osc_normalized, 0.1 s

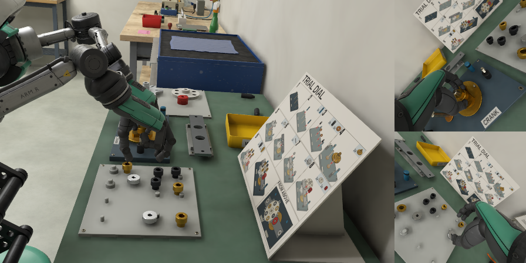R 560 -347 137, -1 2 -100, 97 25 0, 45, tips 15 19 124, 24 79 126, 6 79 125, -10 41 66, -22 40 59. L 546 3 44, 3 1 -100, -97 23 -2, 24, tips 15 -27 124, 25 -65 126, 6 -66 125, -10 -43 56, -22 -42 51. Base. Camera 576 -1062 505, 11 91 -40, 99 -8 9

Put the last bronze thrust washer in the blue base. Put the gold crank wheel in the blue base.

[0.023, -0.040, -0.045, -0.001, 0.001, -0.053, 0.21, 0.000, 0.013, 0.000, 0.000, 0.015, 0.000, 0.000, 0.007, 0.000, 0.000, 0.000, 0.000, 0.000, 0.000, 0.000, 0.001, -0.002, 0.014, 0.000, 0.000, 0.000, 0.34, -0.001, 0.027, 0.000, 0.001, -0.027, 0.000, 0.000, -0.021, 0.000, 0.002, 0.003, 0.007, 0.000, 0.000, 0.000, 0.000, 0.000, 0.000]
